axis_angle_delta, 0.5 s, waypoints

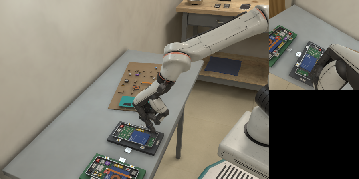R 354 409 60, -29 6 -96, 93 24 -27, 0, tips 30 62 114, 24 68 177, 9 62 106, -14 57 94, -31 55 85. Base. Camera -74 927 706, 58 -58 -57, -74 -67 -5

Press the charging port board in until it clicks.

position: 0.9 0.8 -1.8; rotation: 0.08 0.83 0.55 5.6; thumb: 0.0 0.0 0.0; index: 0.0 0.0 0.0; middle: 0.0 0.0 0.0; ring: 0.0 0.0 0.1; little: 0.0 0.0 0.1
base: 0.0 0.0 0.0
